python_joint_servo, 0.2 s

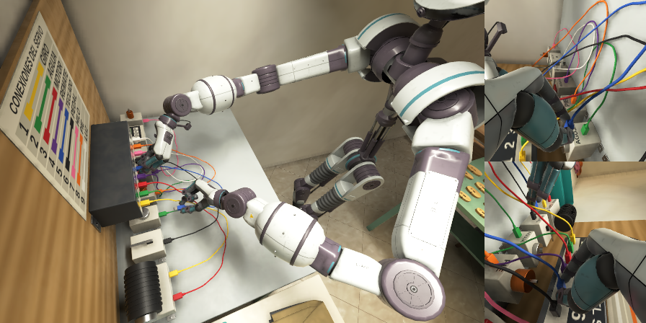R joints 71 7 -60 56 89 -39 -103, 905 198 201, 71 30 -63, -34 94 7, 3, tips 22 42 153, 24 75 156, 9 56 79. L joints 49 59 -59 102 31 -23 -25, 747 300 114, 73 24 -64, -35 94 -5, 3, tips 20 -40 154, 24 -72 155, 9 -55 81. Torso joints 553. Base. Camera 647 699 869, -12 -64 -76, -99 2 14
right.servo_j([1.243, 0.120, -1.044, 0.980, 1.547, -0.682, -1.802])
right.gripper.move(0.003)
right.move_thumb(0.022, 0.042, 0.153)
right.move_index(0.024, 0.075, 0.156)
right.move_middle(0.009, 0.056, 0.079)
left.servo_j([0.847, 1.026, -1.036, 1.778, 0.545, -0.396, -0.437])
left.gripper.move(0.003)
left.move_thumb(0.020, -0.040, 0.154)
left.move_index(0.024, -0.072, 0.155)
left.move_middle(0.009, -0.055, 0.081)
torso.move(0.553)
base.move(0.000, 0.000, 0.000)

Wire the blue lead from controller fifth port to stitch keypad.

right.servo_j([1.238, 0.152, -1.056, 1.048, 1.519, -0.678, -1.744])
right.gripper.move(0.006)
right.move_thumb(0.022, 0.039, 0.153)
right.move_index(0.024, 0.077, 0.156)
left.servo_j([0.845, 1.027, -1.034, 1.783, 0.542, -0.400, -0.435])
left.gripper.move(0.000)
left.move_thumb(0.022, -0.047, 0.152)
left.move_index(0.025, -0.065, 0.153)
